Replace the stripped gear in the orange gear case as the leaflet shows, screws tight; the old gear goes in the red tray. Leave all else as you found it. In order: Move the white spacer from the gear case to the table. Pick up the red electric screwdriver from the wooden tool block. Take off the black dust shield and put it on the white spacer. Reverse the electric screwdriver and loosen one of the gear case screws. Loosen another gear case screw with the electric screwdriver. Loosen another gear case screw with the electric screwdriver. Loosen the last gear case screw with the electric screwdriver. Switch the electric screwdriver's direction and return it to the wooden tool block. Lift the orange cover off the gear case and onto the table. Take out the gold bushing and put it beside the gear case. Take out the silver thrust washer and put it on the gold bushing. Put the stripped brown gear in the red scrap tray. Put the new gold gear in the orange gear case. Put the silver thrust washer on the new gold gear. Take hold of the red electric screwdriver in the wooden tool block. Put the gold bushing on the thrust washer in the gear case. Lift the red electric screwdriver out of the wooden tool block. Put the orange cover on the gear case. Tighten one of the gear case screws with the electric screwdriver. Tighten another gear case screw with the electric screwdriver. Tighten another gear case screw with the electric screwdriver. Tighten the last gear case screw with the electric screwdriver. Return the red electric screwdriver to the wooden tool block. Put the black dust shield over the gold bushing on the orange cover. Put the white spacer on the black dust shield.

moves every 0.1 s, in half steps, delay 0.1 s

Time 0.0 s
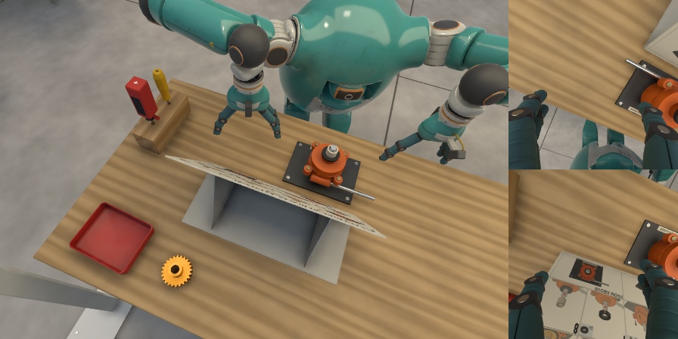C560 R498641357500600501600500503126t500425646i512574647m488574647e448595410 L602647344500600500400500498126t500575645i512426647m488426647e674600363

hold
R500494500 L500494500
R500482502e502478506 L500482500e498506492
R500466502498500500500e504456512 L500466500498500500500e496502490
R500454500e509442514 L500452500e494490492
R500448500e511438514 L500446502e492480496
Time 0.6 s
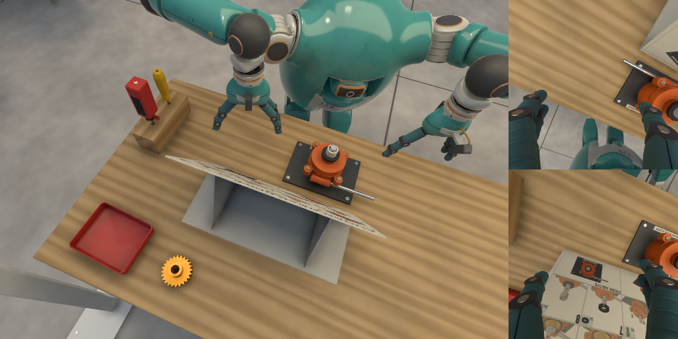C560 R498635357499600500600501503126t500425646i512574647m488574647e449590411 L602642344500600499400499497126t500575645i512426647m488426647e674600362

R500448500e511438514 L500450502e494474500
R500454502498500500500e511438516 L500456500498500500500e496470504
R500456502e511438518 L500458500e496468504
R500460500e513438515 L500458502e494466506
R500464500e513440513 L500462500e496468508
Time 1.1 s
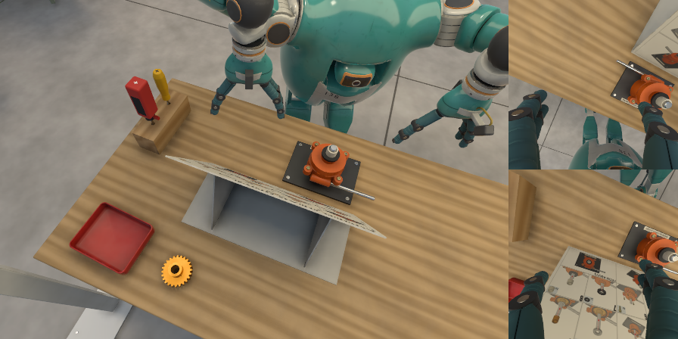C560 R498622357499600499600501503126t500425646i512574647m488574647e452573415 L602628344499600498400499498126t500575645i512426647m488426647e672593363

R500462500e515438513 L500462500e494468508
R500464500e517436513 L500466500e494470510
R500472498e518434511 L500474500e494472512
R502486496502500500500e518438507 L500486498502500500500e496480512
R502500496e512468498 L502502496504500500500e496498506
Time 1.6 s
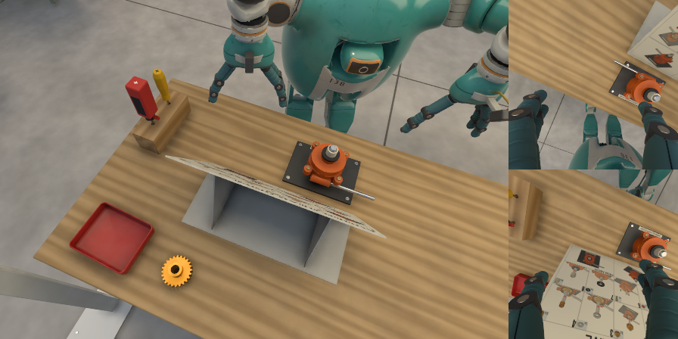C560 R498613357499600499600501503126t500425646i512574647m488574647e456555419 L602619345500600498400500498126t500575645i512426647m488426647e671584365

R500506498502500500500 Le498510498
hold
hold
hold
E497501
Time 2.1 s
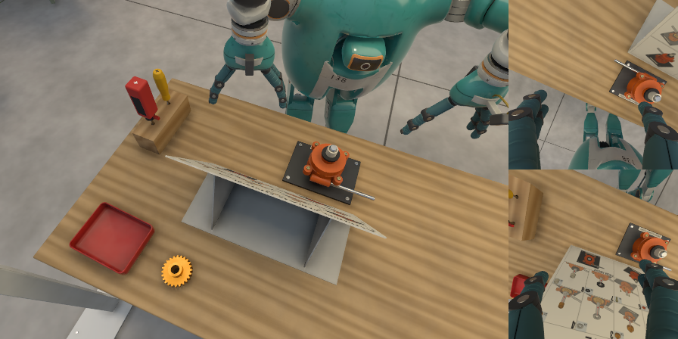C560 R498614357500600501600500503126t500425646i512574647m488574647e457552418 L602620344500600500400500498126t500575645i512426647m488426647e670584366

E479505
E448512
E415519
E393525
E387526
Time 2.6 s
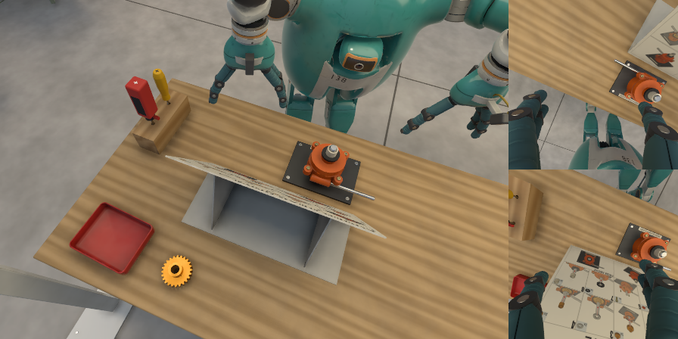C560 R498613357499600501600501503126t500425646i512574647m488574647e457552419 L602620344500600500400500498126t500575645i512426647m488426647e670584366

E402523
E433516
hold
hold
hold
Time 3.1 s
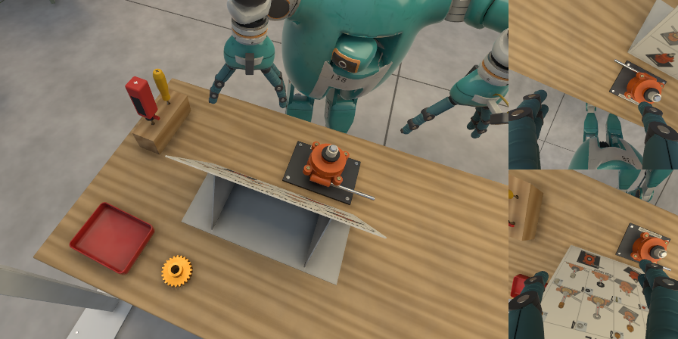C560 R498613357499600501600501503126t500425646i512574647m488574647e457552419 L602620344500600500400500498126t500575645i512426647m488426647e670584366

hold
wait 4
R497498500
R493496498499502498500
R489494499499504498500e495502510
R486492502497506500500e495500512
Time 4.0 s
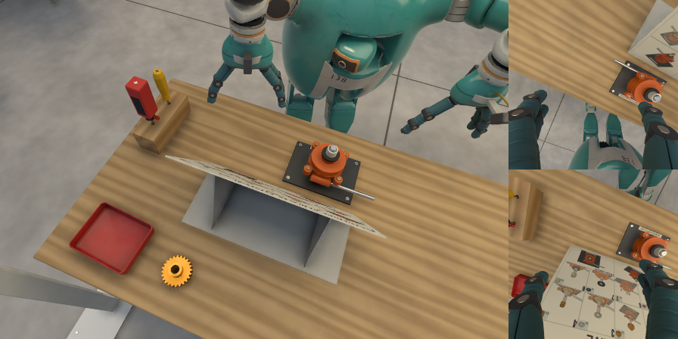C560 R498613357500600500600500502126t500425646i512574647m488574647e457552419 L602620344500600500400500498126t500575645i512426647m488426647e670584366

R484490500497508500500e490504513
R479488500496508498500e489508515
R476488499497508497500e487510516
R474488501497510497500e486512517
R473488502496512495500e483514517
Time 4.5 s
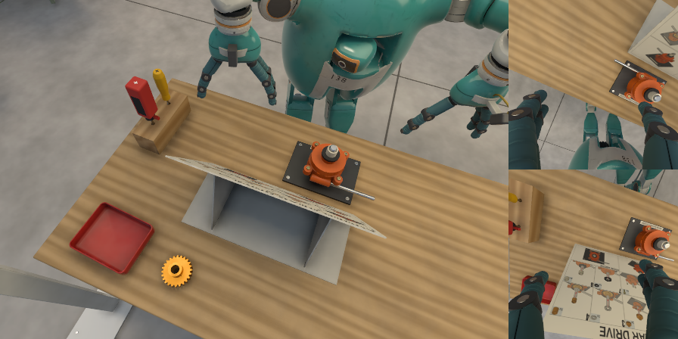C560 R492610356502600497600498494126t500425646i512574647m488574647e454554423 L602620344500600500400500498126t500575645i512426647m488426647e670584366

R473490502496510495500e481518518
R473490502496510495500e482520516
R473492502498512494500e482522513
R474492501498510494500e483522511
R476496499499510493500e482526507
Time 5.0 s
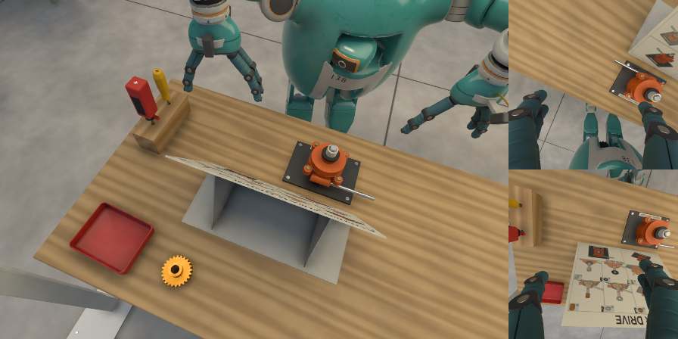C560 R485607357507600493598492484126t500425646i512574647m488574647e449559427 L602619344500600500400500498126t500575645i512426647m488426647e670584366

R480498498499510493500
R483498499499508493500e483528499
R487500498501506492500e482532494
R490502495501504492500e485532489
R495504494502504493500e487530485
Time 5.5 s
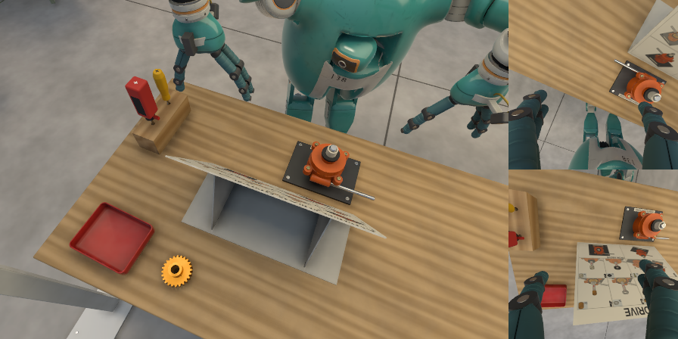C560 R480607356514599492596485477126t500425646i512574647m488574647e444567428 L602619344500600500400500498126t500575645i512426647m488426647e670584366

R501504492503502495500e490528479
R504502489502500496500
R510504487505500496500e495524470 L500502500
R512498487503498497500
R517498486504496499500
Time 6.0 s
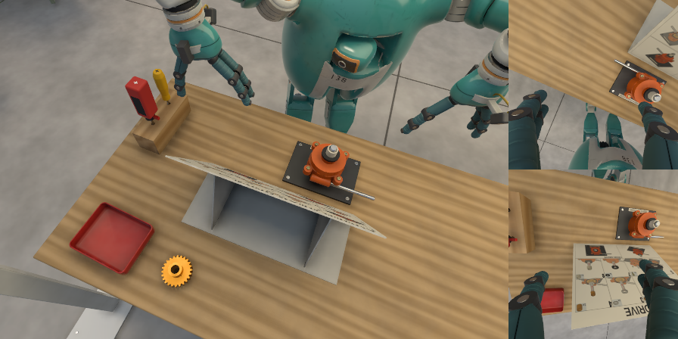C560 R481608354518598494595481475126t500425646i512574647m488574647e442574422 L602620344500600500400500498126t500575645i512426647m488426647e670584366

R520498486506496500500e504510462
R520494486503496503500e508500467
R520490486501496504500e510496468
R521490487502496506500e511496467
R519486489502496506500e512492468
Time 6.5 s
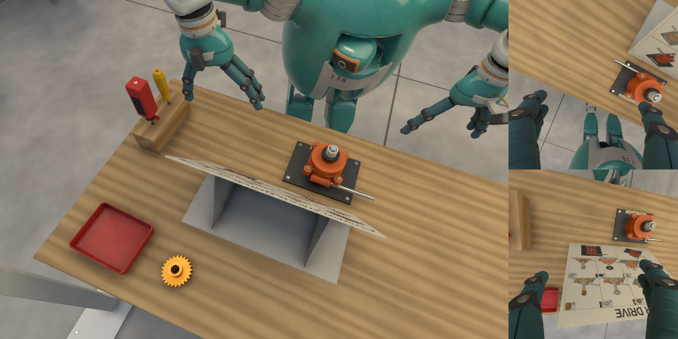C560 R486606350517599498596483479126t500425646i512574647m488574647e443576412 L602620344500600500400500498126t500575645i512426647m488426647e670584366

R518488490502496506500e514490470
R518484490501496507500e513486476
R518486493501496510500e515484477
R516486494499496508500e514484480
R513484494499498508500e514482483
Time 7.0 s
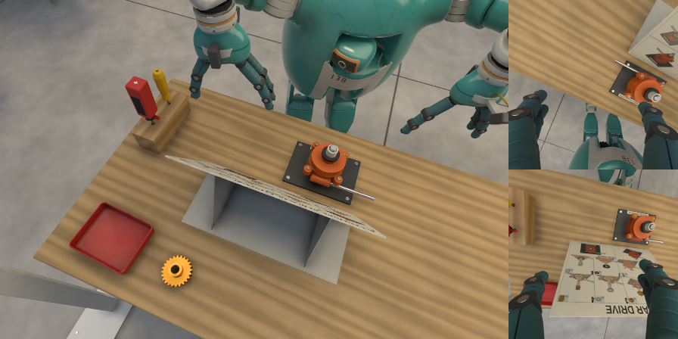C560 R491602347509600500598491482126t500425646i512574647m488574647e447573405 L602620344500600500400500498126t500575645i512426647m488426647e670584366

R512484495499498508500e513484484
R510486497501498507500e511486488
R507490496500498506500e511486491
R506490498500500506500e508490494
R504490499500500506500e508490494
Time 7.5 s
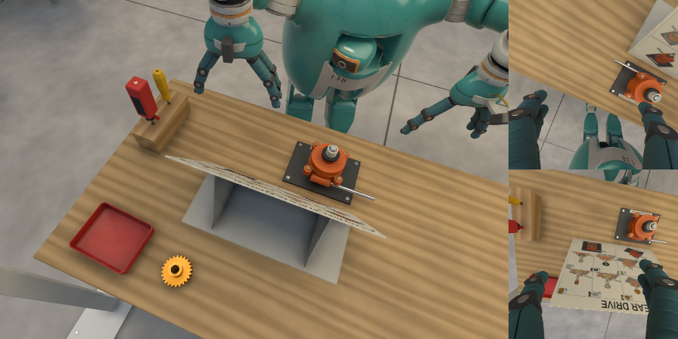C560 R494599346503600500599497484126t500425646i512574647m488574647e450569401 L602620344500600500400500498126t500575645i512426647m488426647e670584366

R504492499
hold
hold
hold
R499500474500504500500
R497500444500506500500
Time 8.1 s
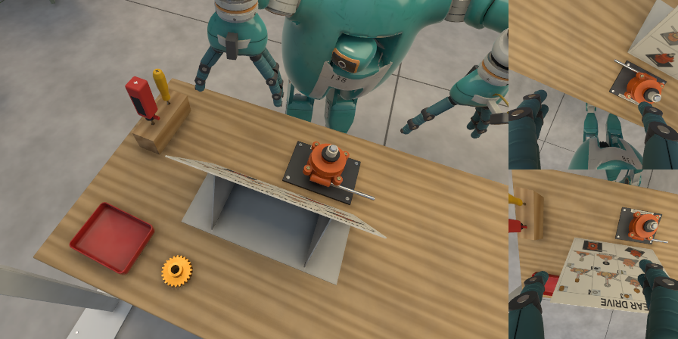C560 R494597346500600500599500484126t500425646i512574647m488574647e451567400 L602620344500600500400500498126t500575645i512426647m488426647e670584366

R498502418500510500500
R498504402498512501500
R497504398498514501500e554494433
R497502400498514501500e561490435
R498500402498512501500
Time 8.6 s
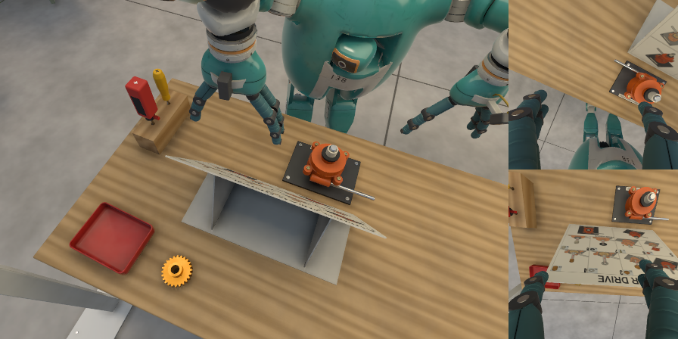C560 R494598324500600501597500474126t500425646i512574647m488574647e461567385 L602620344500600500400500498126t500575645i512426647m488426647e670584366

R498502405498512501500
R498504423498510501500
R497502447498506501500
R498500473497504500500
hold
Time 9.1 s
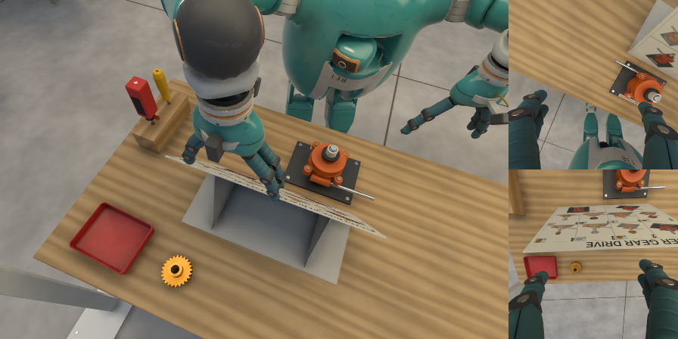C560 R493598302500600501594500465126t500425646i512574647m488574647e480567370 L602620344500600500400500498126t500575645i512426647m488426647e670584366

R500500500498500501500
R500500500
hold
hold
hold
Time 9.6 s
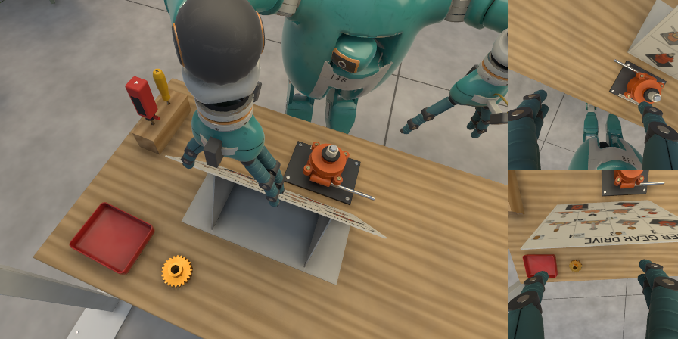C560 R493598301500600500593500464126t500425646i512574647m488574647e481567369 L602620344500600500400500498126t500575645i512426647m488426647e670584366

hold
B499496500
B498489501
B496482502
B494476503
B493471503
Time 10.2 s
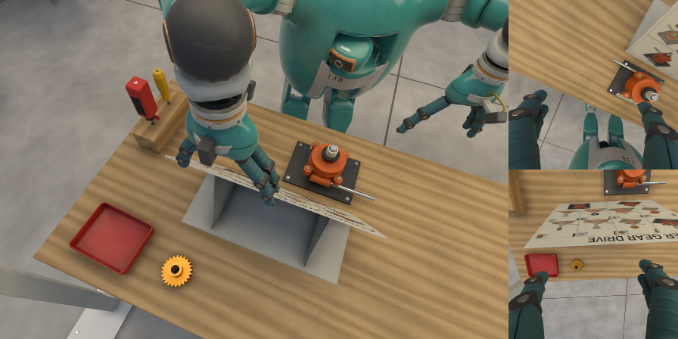C560 R490598301500600500594500465126t500425646i512574647m488574647e477567370 L598620345499600500400499497126t500575645i512426647m488426647e666584367

B493468503
B492468503
B492469503
B493471503
B495476503
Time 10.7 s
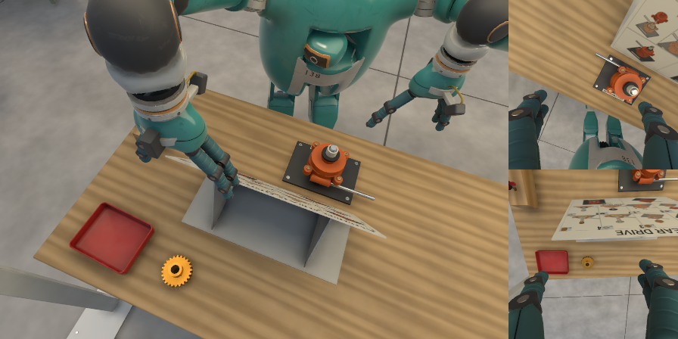C560 R474598304500600500594500466126t500425646i512574647m488574647e461567372 L582620349500600500400500496126t500575645i512426647m488426647e650584372

B496482502
B498489501
hold
hold
B500500500
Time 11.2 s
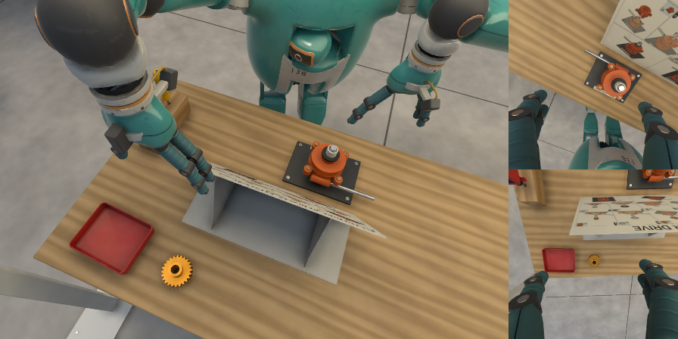C560 R466598305500600500594500466126t500425646i512574647m488574647e452567373 L574620350500600500400500496126t500575645i512426647m488426647e642584374

E510500
E536500
E568500
E594500
E602500
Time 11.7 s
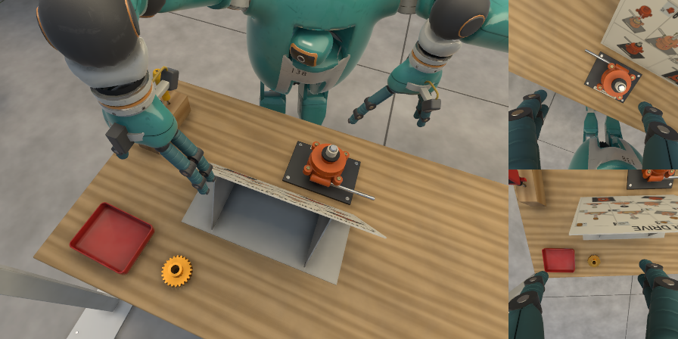C560 R466598305500600500594500466126t500425646i512574647m488574647e452567373 L574620350500600500400500496126t500575645i512426647m488426647e642584374

E590500
E559500
hold
hold
hold
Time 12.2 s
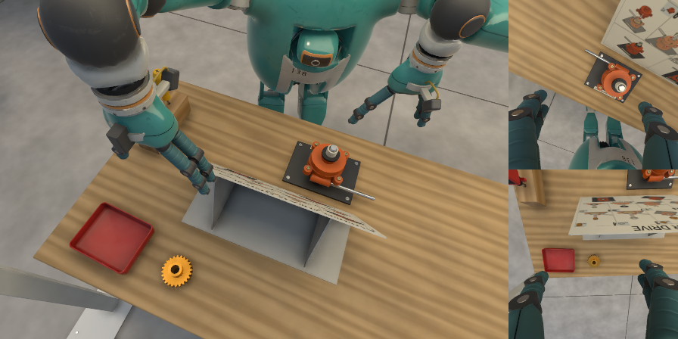C560 R466598305500600500594500466126t500425646i512574647m488574647e452567373 L574620350500600500400500496126t500575645i512426647m488426647e642584374

hold
hold
hold
R489506522t500503500i500497500m500497500 L482516502500518500500t500497500i500503500m500503500e494490499
R476512547t500512500i500489500m500489500 L464532503500538500500t500488500i500512500m500512500e481482494
R462516567i500488500m500488500 L448544505500552500500t500488500i500512500m500512500e468492486
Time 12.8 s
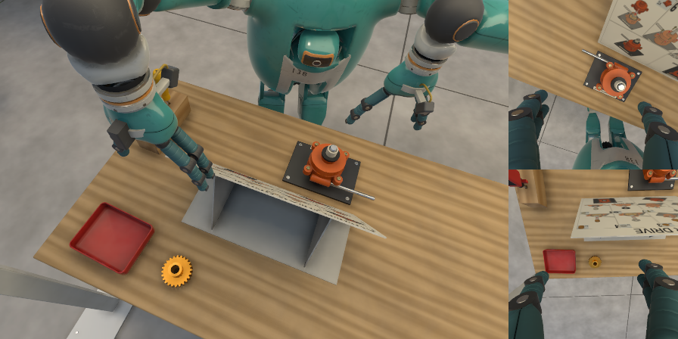C560 R465599308500600500594500466126t500427646i512572647m488572647e450567375 L572622351500600500400500505126t500573646i512428647m488428647e642583373

R458518580t500510499i500489499m500489499 L438552506500562500500t500490500i500511500m500511500e457514477
R456520584t500507499i500490499m500490499 L438556506500566500500t500493500i500511500m500511500e453530476
R457520586502502498500t500506500i500489500m500489500 L442554505500562500500t500494500i500511500m500511500
R457520586t500506500i500488500m500488500 L454544504500550500500t500494500i500511500m500511500
R455524586t500506500i500487500m500487500 L468532504500536500500t500494500i500511500m500511500
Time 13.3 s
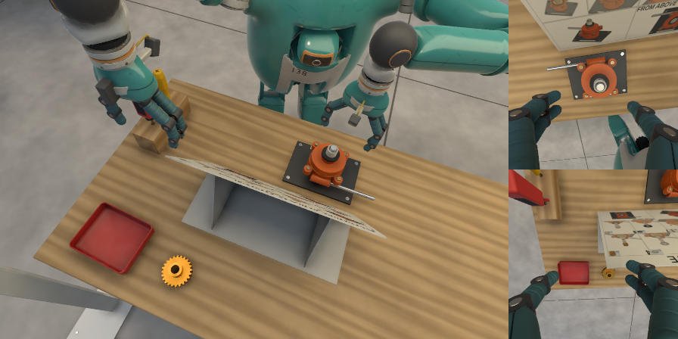C560 R453604330500600499594500465094t500442646i512553647m488553647e427570393 L556636352501600500419500558094t500558646i512447647m488447647e630587368

R455520586t500507500i500489500m500489500 L484514502498518502500t500493500i500511500m500511500
R455520586500502500500t500508500i500495500m500495500 Lt500492500i500511500m500511500
R456522586t500509500i500497500m500497500 L500500500500500500500t500491500i500512500m500512500
R456524586t500509500 Lt500491500i500512500m500512500
R454524584502500500500t500504500i500493500m500493500 Lt500491500i500510500m500510500
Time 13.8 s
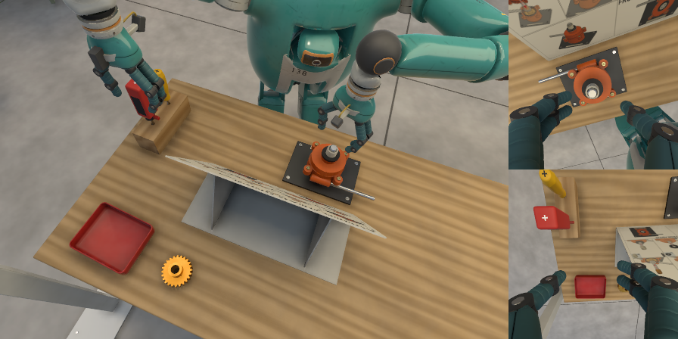C560 R441610354500600499593500464071t500453646i512542647m488542647e414573418 L553639353500600500426500568066t500547646i512463647m488463647e626590367

R456524584t500499500i500499500m500499500 Lt500491500i500505500m500505500
R458522582t500505500i500497500m500497500e491516592 Lt500489500i500504500m500504500
R459520578t500503500i500502500m500502500 Li500501500m500501500
R467516561 Lt500493498i500508498m500508498
R477512541502502500500 Lt500496500i500501500m500501500
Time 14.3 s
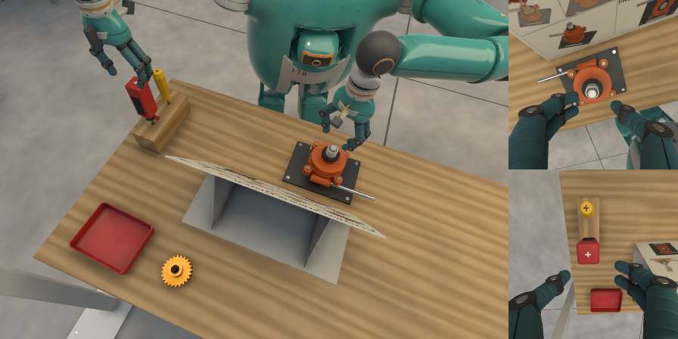C560 R429616376500600499593499464063t500459646i512539647m488539647e411576444 L553639353500600500426500568045t500533646i512471647m488471647e626590366

R488508520 Lt500492498i500505499m500505499
Lt500498500i500497500m500497500
R500500500 Li500498500m500498500
Lt500502501
hold
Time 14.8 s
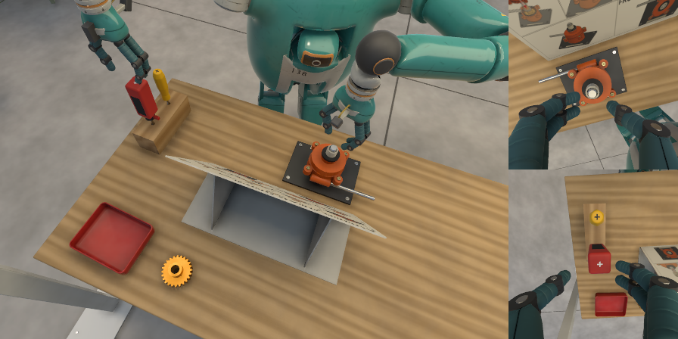C560 R427618380500600500593500464064t500459646i512540647m488540647e411577451 L553639352500600500426500567037t500528645i512473646m488473646e626590366

hold
L500518500
L500538500
L500552500
L500552500t500496500i500504500m500504500
L500544500t500495500
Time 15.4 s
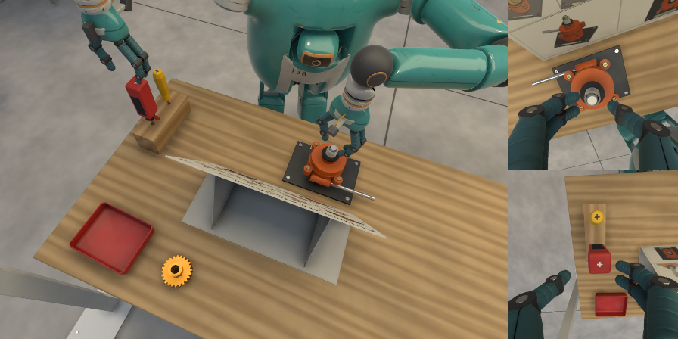C560 R427618380500600500593500464064t500459646i512540647m488540647e411577451 L553646352500600500426500567039t500529646i512473646m488473646e627594366

L498534500t500495500i500504500m500504500
L498520500t500495500i500504500m500504500
Lt500495500i500504500m500504500
Lt500495500i500504500m500504500
Lt500495500i500504500m500504500
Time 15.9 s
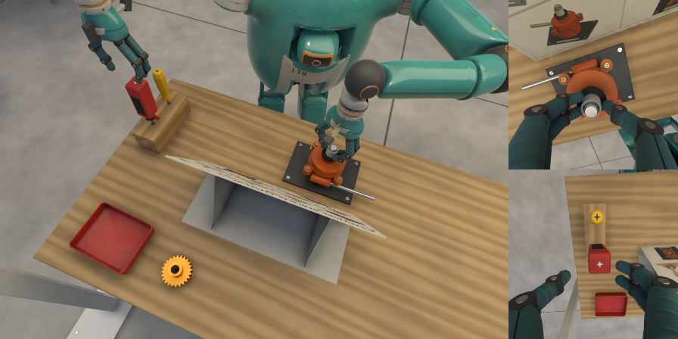C560 R427618380500600500593500464064t500459646i512540647m488540647e411577451 L553654353500600500426500568025t500521646i512479646m488479646e627598366

Lt500495500i500504500m500504500
Lt500500499i500499500m500501500
Lt500496498i500502499m500502499
Lt500492497i500506498m500505498
R502504500 L500496500t500488496i500509497m500508497
R512524498498502502500 L502468500
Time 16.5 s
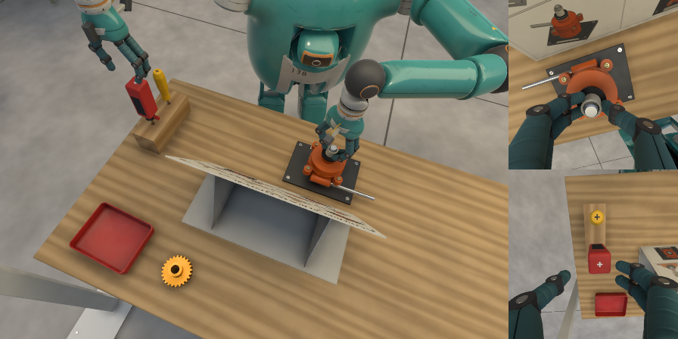C560 R427618380500600500593500464064t500459646i512540647m488540647e411577451 L553654353500600500426500568021t500519645i512480646m488481646e627598366

R520548497 L504442499
R514568498500502500500 L514444498m500508498
R506578499 L531462494
R500578500e499506504 L559490490
R500576500t500504500i500496500m500496500 L581514486
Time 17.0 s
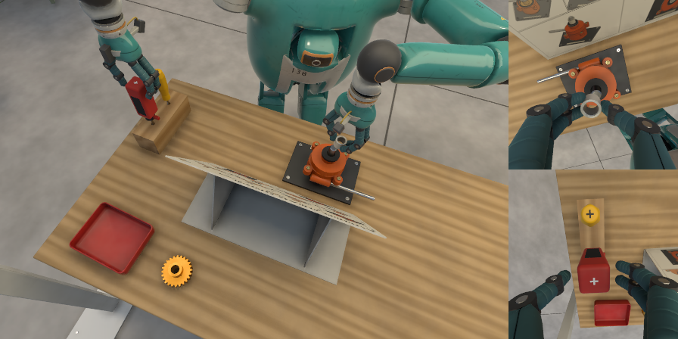C560 R430632380500600500593500462064t500459646i512540647m488540647e411577452 L556643352500600500426500567019t500517645i512481646m488481646e630592367

R502566498t500505500i500495500m500495500 L589534485
R500552500t500505500i500495500m500495500 L585544485
R500528500t500505500i500495500m500495500 L581548486
Rt500505500i500495500m500495500 L579550486
Rt500505500i500495500m500495500 L581554486
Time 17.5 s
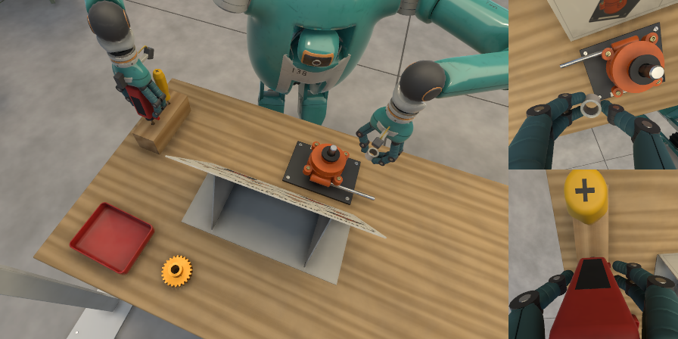C560 R430647380500600500593500463054t500464646i512535647m488535647e411577451 L579651348500600500426500568019t500517645i512481646m488481646e649597376

Rt500505500i500495500m500495500 L579554486e553512540
Rt500505500i500495500m500495500 L579554486
Rt500505500i500495500m500495500 L575554486
Rt500505500i500495500m500495500 L557554491
Rt500501500i500499500m500499500 L536554495
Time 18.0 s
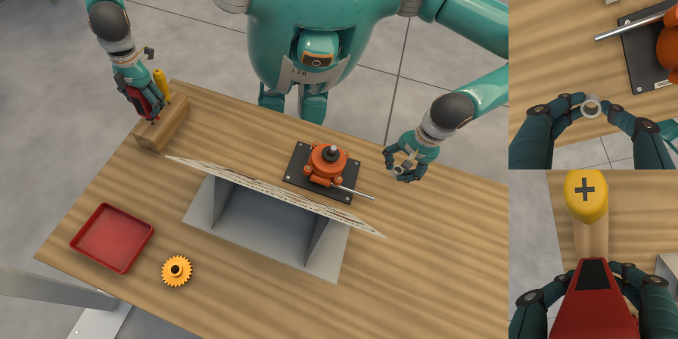C560 R430647380500600500593500463041t500470646i512529647m488529647e411577452 L598665344500600500426500568019t500517645i512481646m488481646e662602386

Rt500512497i500491498m500491498 L518550496
Rt500524491i500482495m500482495 L506542497
Rt500533485i500475491m500475491 L500524500
hold
Rt500532486i500474491m500474491
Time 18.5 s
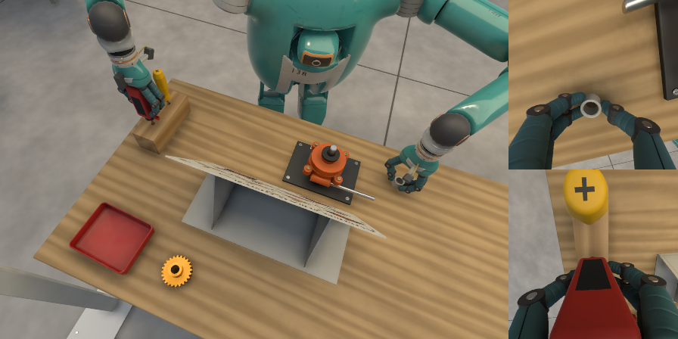C560 R430647380500600500593500463036t500473645i512527647m488526647e411577452 L605678343500600500426500568019t500517645i512481646m488481646e664607389

hold
hold
L500504500
L498508500
L498510500
L500508500
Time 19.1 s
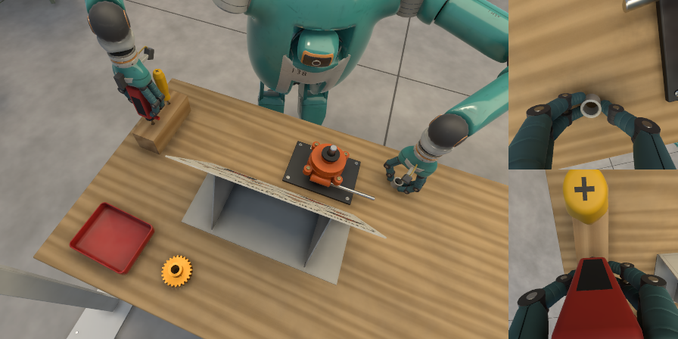C560 R430647380500600500593500463035t500474645i512526647m488526647e411577451 L605679343500600500426500568019t500517645i512481646m488481646e664607388

L500510502
R500500500 L500500500
hold
hold
hold
hold
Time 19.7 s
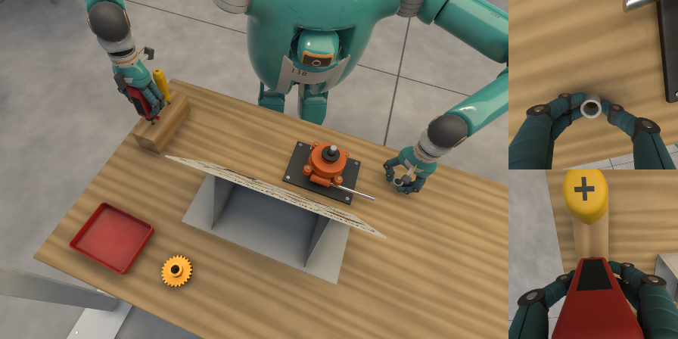C560 R430647380500600500593500463035t500474645i512526647m488526647e411577452 L605679343500600500426500568019t500517645i512481646m488481646e664607388

hold
L502500500500502500500t500495499i500504499m500504499
Lt500499500i500501500m500501500
L500500500500502500500t500501500i500498500m500498500
Lt500502499i500497500m500497500
Lt500504500i500496500m500496500
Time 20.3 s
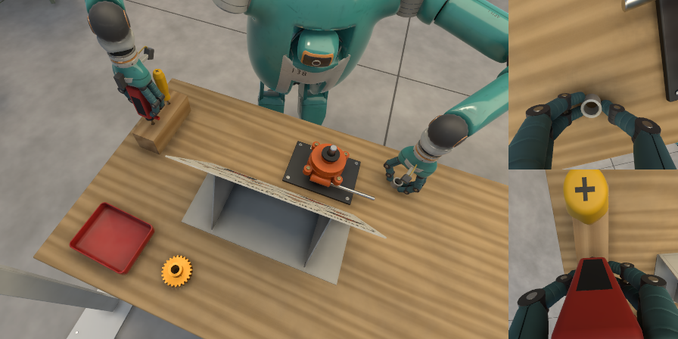C560 R430647380500600500593500463035t500474645i512526647m488526647e411577452 L605679343500600500427500569022t500519646i512480646m488480646e664607388

L500496500t500499500i500501500m500501500
L500474500500498502500t500508500i500493500m500493500
L496450501t500517500i500484500m500485500
L478436505500498500500i500486500
L457432508i500490500
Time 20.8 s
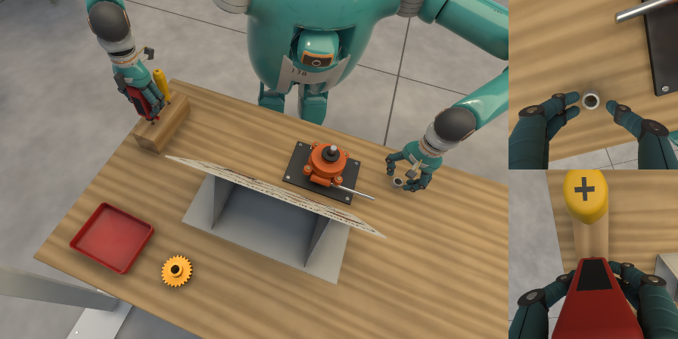C560 R430647380500600500593500463035t500474645i512526647m488526647e411577452 L604672343499600500427500568044t500531646i512469646m488470647e664605389

L437436510
L421442514
L413444515
L413444515
L413444515
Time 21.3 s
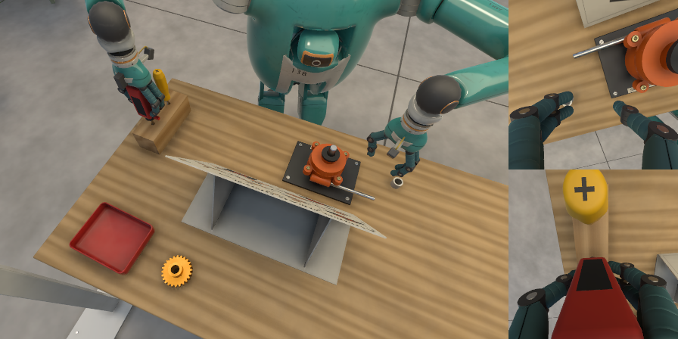C560 R430647380500600500593500463035t500474645i512526647m488526647e411577451 L584655347500600500426500568057t500538645i512463646m488463646e655599380

L413446515
L407454516e427472463
L407468516
L417492515
L433516513
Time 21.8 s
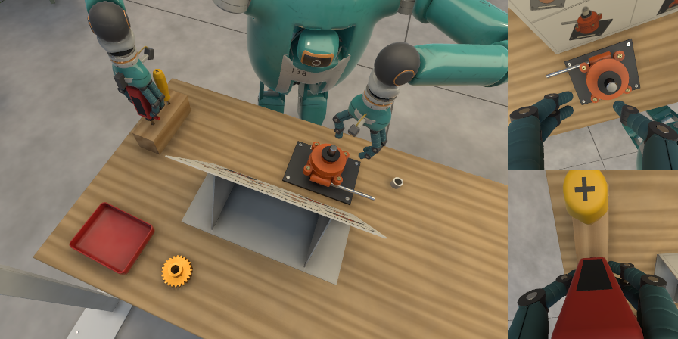C560 R430647380500600500593500463035t500474645i512526647m488526647e411577452 L562643351500600500426500567057t500538645i512463646m488463646e635593369

L463540507
L486556502t500496500i500504500m500504500
L498556500t500495500i500505500m500505500
L500546500t500495500m500505500
L500526500t500495500i500505500m500505500
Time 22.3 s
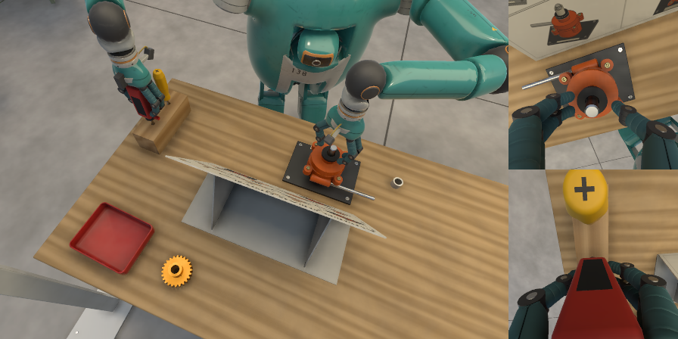C560 R430647380500600500593500463035t500474645i512526647m488526647e411577452 L553655352500600500426500567051t500534645i512466646m488467647e627599366

Lt500495500i500505500m500505500
Lt500495500i500505500m500505500
Lt500495500i500505500m500501500
Lt500499500i500501500m500501500
Lt500495498i500503499m500504499
Lt500491497i500506498m500508498
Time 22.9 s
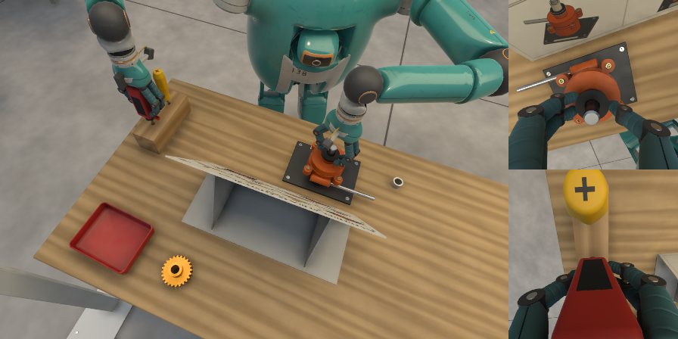C560 R430647380500600500593500463035t500474645i512526647m488526647e411577452 L553657352500600500426500568042t500530646i512471647m488470647e627600366

Lt500489497i500508498m500510498
L500496500m500509498
L500480500m500509498
L500464500
L500456500
